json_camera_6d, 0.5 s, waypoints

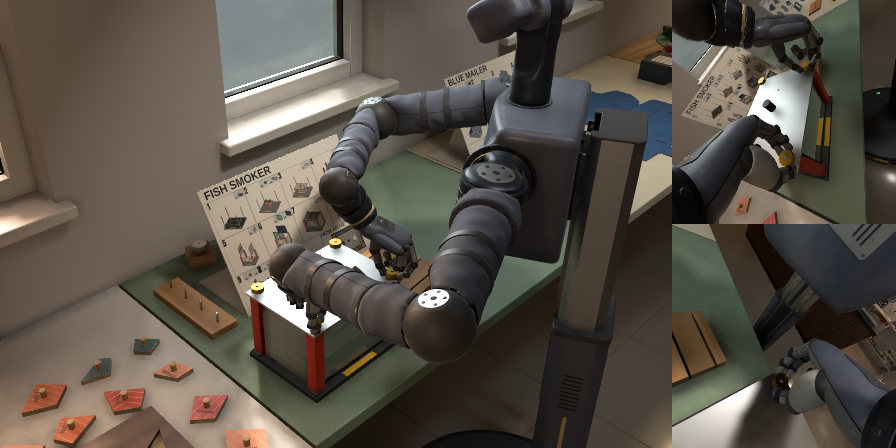R 112 94 1516, 1 85 53, 99 7 -13, 18, tips 16 31 124, 24 64 125, 6 64 125, -10 40 63, -21 39 57. L -39 179 1382, 2 85 52, -13 52 -85, 18, tips 16 -30 124, 24 -63 125, 6 -63 125, -10 -40 63, -21 -39 56. Base. Camera 1062, -1 -85 -53
{"right": {"position": [0.112, 0.094, 1.516], "rotation": [0.146, -0.524, 0.839, 0.989, 0.068, -0.130], "gripper": 0.018, "thumb": [0.016, 0.031, 0.124], "index": [0.024, 0.064, 0.125], "middle": [0.006, 0.064, 0.125], "ring": [-0.010, 0.040, 0.063], "little": [-0.021, 0.039, 0.057]}, "left": {"position": [-0.039, 0.179, 1.382], "rotation": [0.992, 0.053, -0.118, -0.128, 0.519, -0.845], "gripper": 0.018, "thumb": [0.016, -0.030, 0.124], "index": [0.024, -0.063, 0.125], "middle": [0.006, -0.063, 0.125], "ring": [-0.010, -0.040, 0.063], "little": [-0.021, -0.039, 0.056]}, "base": [0.000, 0.000, 0.000]}

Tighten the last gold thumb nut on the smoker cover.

{"right": {"position": [0.112, 0.094, 1.517], "rotation": [0.932, -0.201, 0.302, 0.363, 0.491, -0.792], "gripper": 0.002, "thumb": [0.015, 0.043, 0.120], "index": [0.023, 0.058, 0.124], "middle": [0.006, 0.057, 0.123], "ring": [-0.010, 0.040, 0.058], "little": [-0.021, 0.041, 0.053]}, "left": {"position": [-0.039, 0.178, 1.382], "rotation": [0.378, 0.484, -0.790, -0.926, 0.209, -0.314], "gripper": 0.003, "thumb": [0.015, -0.043, 0.120], "index": [0.023, -0.055, 0.123], "middle": [0.006, -0.057, 0.123], "ring": [-0.009, -0.041, 0.057], "little": [-0.021, -0.041, 0.052]}, "base": [0.000, 0.000, 0.000]}
